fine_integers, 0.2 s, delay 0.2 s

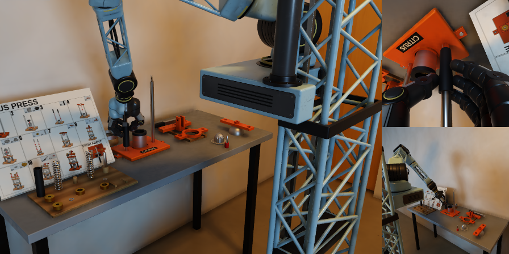R 653 140 118, 45 -33 -83, 63 78 3, 20, tips 0 -22 175, 30 16 177, 0 21 178, -30 18 177. Base. Camera -519 963 629, 66 -67 -34, -71 -71 1
65265,13958,11832,8652,24164,-2180,1996,0,-2181,17543,3034,1631,17724,0,2145,17824,-3034,1756,17677,0,0,0

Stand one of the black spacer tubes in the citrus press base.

65227,13965,10608,8641,24161,-2139,511,0,-1814,17409,3034,1619,17728,0,1506,17593,-3034,1739,17676,7,0,-1
